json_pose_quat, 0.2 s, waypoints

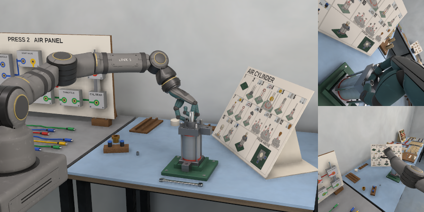R 521 -335 948, -17 1 -99, -2 -100 0, 1, tips 16 29 91, 16 48 93, 6 37 53. Base. Camera -850 -769 1414, 90 35 -27, 35 -94 -2
{"arm": {"position": [0.521, -0.335, 0.948], "rotation": [0.002, -0.996, 0.010, 0.086], "gripper": 0.001, "thumb": [0.016, 0.029, 0.091], "index": [0.016, 0.048, 0.093], "middle": [0.006, 0.037, 0.053]}, "base": [0.000, 0.000, 0.000]}

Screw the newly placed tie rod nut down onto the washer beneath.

{"arm": {"position": [0.522, -0.335, 0.950], "rotation": [-0.019, -0.969, -0.232, 0.085], "gripper": 0.004, "thumb": [0.015, 0.027, 0.091], "index": [0.015, 0.050, 0.093]}}
